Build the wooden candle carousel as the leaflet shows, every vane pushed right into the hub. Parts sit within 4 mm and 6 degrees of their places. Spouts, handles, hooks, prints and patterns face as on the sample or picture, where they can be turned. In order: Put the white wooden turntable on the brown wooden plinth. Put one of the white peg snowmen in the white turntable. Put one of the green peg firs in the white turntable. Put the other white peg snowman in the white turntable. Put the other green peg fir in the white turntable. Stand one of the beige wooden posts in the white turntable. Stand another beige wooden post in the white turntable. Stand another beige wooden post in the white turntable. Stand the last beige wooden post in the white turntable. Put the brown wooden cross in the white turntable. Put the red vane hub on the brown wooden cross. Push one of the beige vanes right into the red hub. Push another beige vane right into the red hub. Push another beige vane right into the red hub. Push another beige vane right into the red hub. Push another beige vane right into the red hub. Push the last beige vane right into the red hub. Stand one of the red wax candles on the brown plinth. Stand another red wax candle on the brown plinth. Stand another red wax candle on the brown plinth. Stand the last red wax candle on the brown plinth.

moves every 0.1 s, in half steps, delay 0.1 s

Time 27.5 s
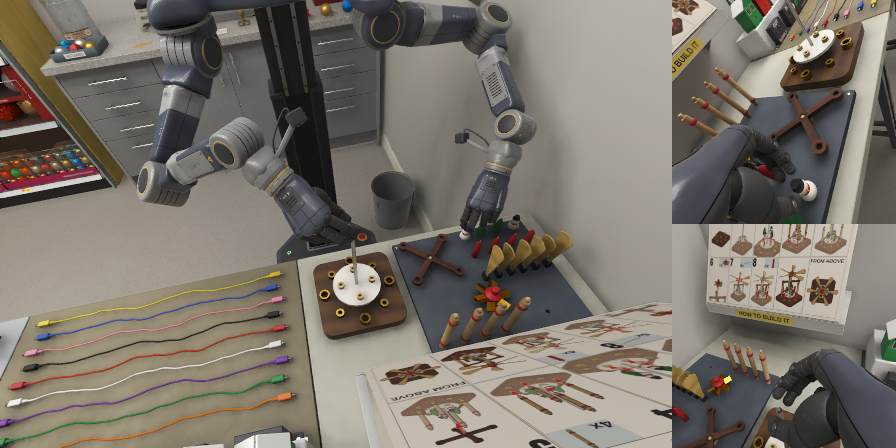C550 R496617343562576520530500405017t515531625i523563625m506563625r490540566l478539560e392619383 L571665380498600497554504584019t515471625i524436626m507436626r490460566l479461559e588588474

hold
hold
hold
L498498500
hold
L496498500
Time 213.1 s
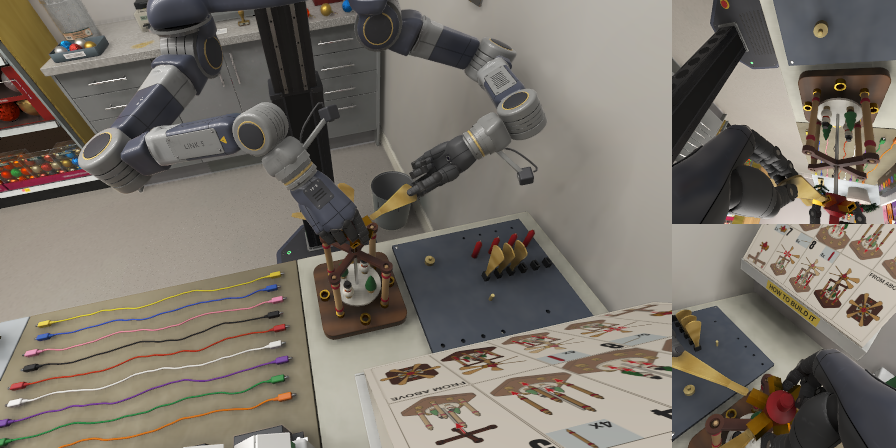C550 R497620343524595518557501418034t515513625i515580625m506543574r490541566l479539560e392588365 L528619364415507448524417449000t515460624i524447626m507446625r490457556l478458551e587599454

L492500496
R502498504 L492500496
L492498498e502494494
Rt502501500 L492498500
hold
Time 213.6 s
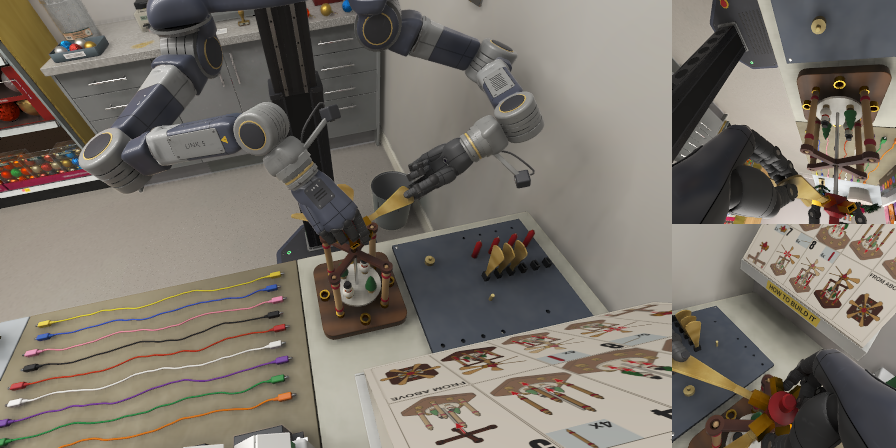C550 R498620343524595517557501418034t513513625i515580625m506543574r490541566l479539560e393588365 L526620363414507449524417449000t515460624i524447626m507446625r490457556l478458551e587599452

hold
Rt503501499 L494500498498500500500t503484494i498510496m499508496r500500501l500500501
R502498506t504501499 L492500496t504474488i496515493m498513493
Rt504501500i501499500 Lt505468484i495518492m498516491
L492498498t505468483i496518491
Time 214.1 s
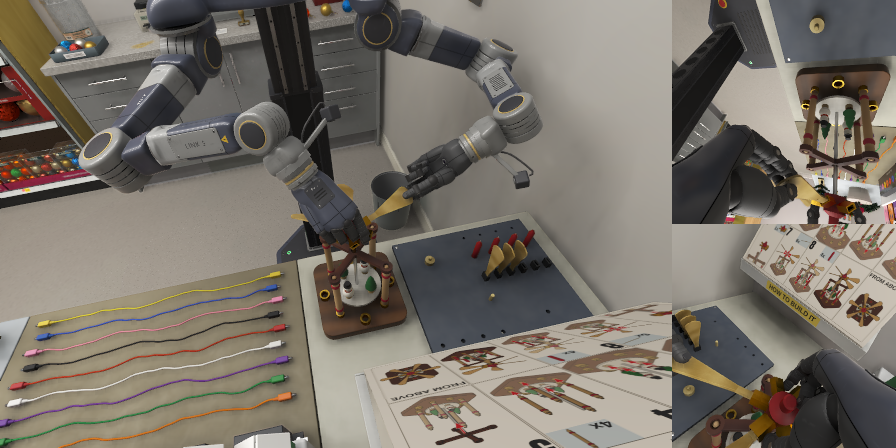C550 R498620343524596517557501418034t513513624i514581625m506543574r490541566l479539560e393588365 L526620363414507449524417450000t515459624i522447626m504447625r490457557l478458551e587599452

R504498508t505502500 L490498496r500500499
R506498510t505502500 L486498494l501500499
R506498510i501498500 L484498493498500500500
R506496510t506502501 L482498491
L480498491
